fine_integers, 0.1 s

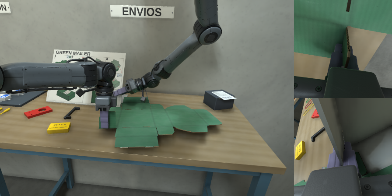R 435 -101 65, 28 88 -38, 75 -45 -49, 8. L 158 8 53, -9 5 -99, -93 34 10, 7. Base. Camera -491 109 435, 85 -36 -38, -38 -92 3
43468,-10139,6482,-19397,-7162,-8484,776,15822,796,5320,17727,-25350,-1406,697,0,0,0

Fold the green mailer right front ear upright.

43532,-10151,6306,-19705,-7216,-8724,31,15360,871,5315,17291,-25225,-1635,24,-11,-4,-2
